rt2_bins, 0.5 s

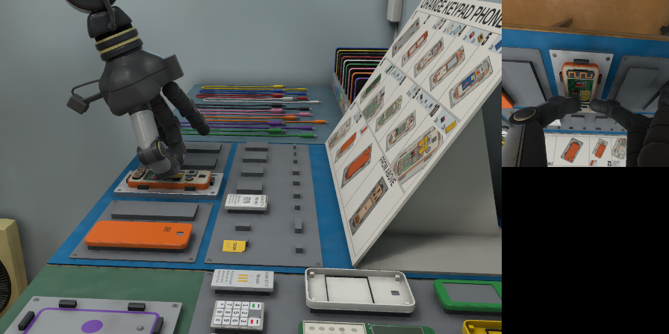R 706 -82 25, 36 2 -93, -3 100 1, 13, tips 0 -19 157, 30 124 157, 0 17 160, -30 125 157. Camera 866 -776 293, -7 93 -35, 100 7 0

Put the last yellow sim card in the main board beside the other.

0 128 128 142 128 128 128 232 128 128 128 128 128 128 128 128 128 128 128 128
